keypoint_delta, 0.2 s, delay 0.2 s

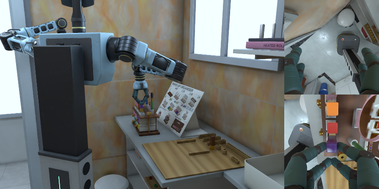R -9 368 1471, 5 100 2, 97 -5 22, 14, tips 18 -15 131, 19 16 130, -19 5 130, -19 -6 130. L -497 117 1588, 0 100 0, 93 0 -36, 112, tips 19 66 131, 19 -66 131, -19 -66 131, -19 66 131. Base. Camera 568, 0 21 98, 100 1 0

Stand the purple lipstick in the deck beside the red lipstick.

R508495501500498502473502496t500508497i500488495m500489495r500511495 L500500500500500500500500500 B500500500
